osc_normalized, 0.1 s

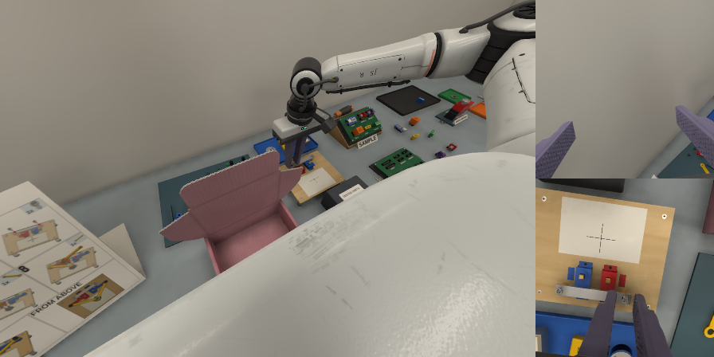R 422 -298 73, 0 0 -100, 3 100 0, 22. L 407 295 513, 77 -58 -28, -63 -77 -13, 128. Base. Head -30 54. Camera 133 -37 509, 50 -30 -81, -51 -86 0

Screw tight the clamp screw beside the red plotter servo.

[-0.002, -0.001, -0.010, 0.000, 0.000, 0.000, 0.66, 0.000, 0.000, 0.000, 0.000, 0.000, 0.000, -1.00, 0.000, 0.000, 0.000, 0.000, 0.000]
